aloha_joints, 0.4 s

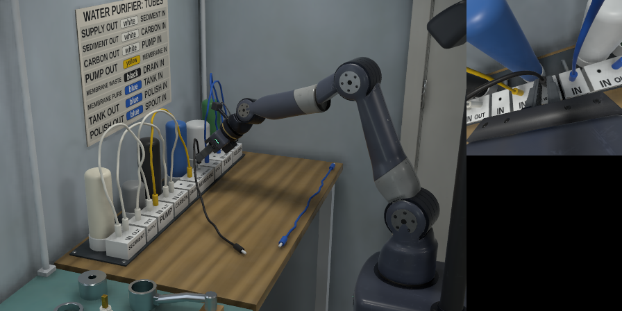R joints 12 32 76 18 28 -24, 689 -101 893, 72 0 -70, -1 -100 0, 13. Torso joints 300. Base. Camera -53 1498 1526, 35 -87 -34, -93 -37 0
[0.212, 0.559, 1.322, 0.319, 0.490, -0.425, 0.12, 0.300, 0.000, 0.000, 0.000]

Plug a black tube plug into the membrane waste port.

[0.212, 0.567, 1.339, 0.337, 0.467, -0.444, 0.00, 0.300, 0.000, 0.000, 0.000]
